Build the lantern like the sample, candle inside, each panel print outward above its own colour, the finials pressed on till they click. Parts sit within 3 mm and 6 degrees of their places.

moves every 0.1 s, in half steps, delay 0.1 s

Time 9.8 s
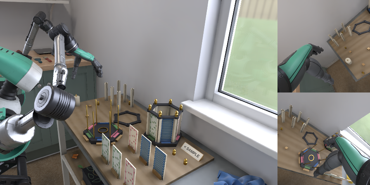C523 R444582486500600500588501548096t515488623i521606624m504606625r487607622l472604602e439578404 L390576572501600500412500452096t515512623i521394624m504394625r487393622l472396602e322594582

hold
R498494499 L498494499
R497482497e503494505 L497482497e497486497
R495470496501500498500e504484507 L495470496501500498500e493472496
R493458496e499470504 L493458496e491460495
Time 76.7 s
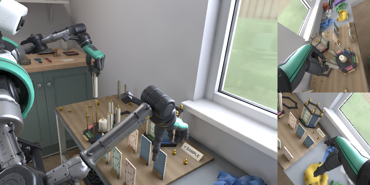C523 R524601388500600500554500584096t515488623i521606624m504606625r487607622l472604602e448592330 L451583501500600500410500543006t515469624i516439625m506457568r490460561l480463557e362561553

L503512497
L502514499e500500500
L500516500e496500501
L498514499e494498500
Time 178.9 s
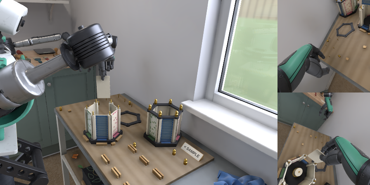C523 R462587498498600503477497597000t516541624i521555624m504553624r490541566l479539560e472530391 L420602576500600500400500499020t515478624i515428625m506457574r491460566l478461559e321566546

R502520499
R502526499499498502500
R500526500e503506505
R500522500e501502504
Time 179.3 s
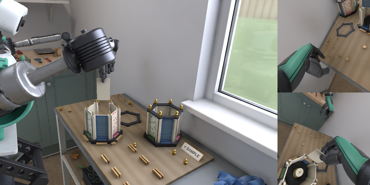C523 R462591498496600503476496597000t516541624i521555624m504553624r490541566l479539560e473533392 L420602576500600500400500499020t515478624i515428625m506457574r491460566l478461559e321566546

R498514501
R498510499
R500504500
hold
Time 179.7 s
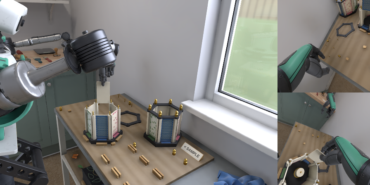C523 R462595498496600503476496597000t516541624i521555624m504553624r490541566l479539560e473533392 L420602576500600500400500499020t515478624i515428625m506457574r491460566l478461559e321566546

hold
hold
R499506502498500499500
R499516504496500499500
R500536508494500498500
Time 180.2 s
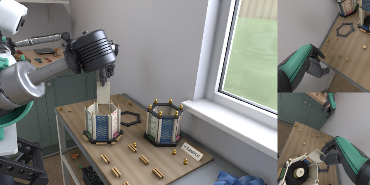C523 R462595498496600502476497597000t516541624i521555624m504553624r490541566l479539560e473534393 L420602576500600500400500499020t515478624i515428625m506457574r491460566l478461559e321566546

R500552508494502498500
R498568506e502514523
R499576502498500499500e505522518
R498576499e508528517
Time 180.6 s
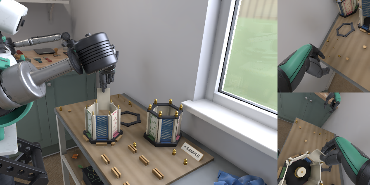C523 R462606500497600499477501597000t516541624i521555624m504553624r490541566l479539560e473536397 L420602576500600500400500499020t515478624i515428625m506457574r491460566l478461559e321566546

R500568500e507526512
R500554500e505522510
R500536500e504516509
R500520500e501506504
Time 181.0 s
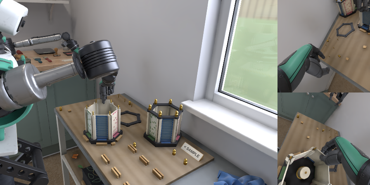C523 R462620500497600498476501597000t516541624i521555624m504553624r490541566l479539560e475542400 L420602576500600500400500499020t515478624i515428625m506457574r491460566l478461559e321566546

R500510500e499500504
hold
R500500500
hold
